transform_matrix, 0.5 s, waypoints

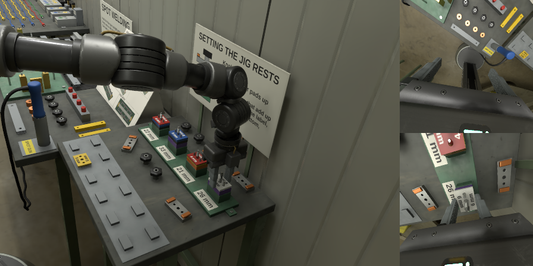R 531 -647 67, 0 0 -100, 94 -35 0, 39. L 352 160 349, 0 0 -100, 0 -100 0, 110. Base. Camera -126 -1008 683, 70 48 -53, 61 -79 10
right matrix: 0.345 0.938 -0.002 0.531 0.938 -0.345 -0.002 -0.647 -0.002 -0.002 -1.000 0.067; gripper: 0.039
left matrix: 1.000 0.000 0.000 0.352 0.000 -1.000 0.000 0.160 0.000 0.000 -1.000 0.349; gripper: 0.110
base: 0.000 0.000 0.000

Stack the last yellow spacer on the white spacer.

right matrix: 0.345 0.939 -0.004 0.530 0.939 -0.345 -0.003 -0.647 -0.004 -0.003 -1.000 0.081; gripper: 0.050
